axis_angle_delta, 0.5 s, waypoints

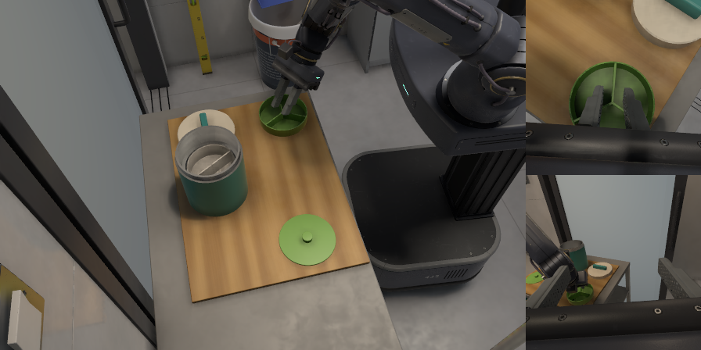R 292 -273 1121, 85 52 -11, 52 -85 0, 110. L 460 33 840, 45 33 -83, 60 -80 0, 24. Base. Camera 531 801 1685, -1 -56 -83, -99 10 -6

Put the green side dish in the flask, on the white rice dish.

right position: 0.0 0.0 0.0; rotation: -0.82 -0.55 0.15 0.1
left position: 0.7 0.5 -2.4; rotation: -0.22 0.08 0.97 0.5
base: 0.0 0.0 0.0
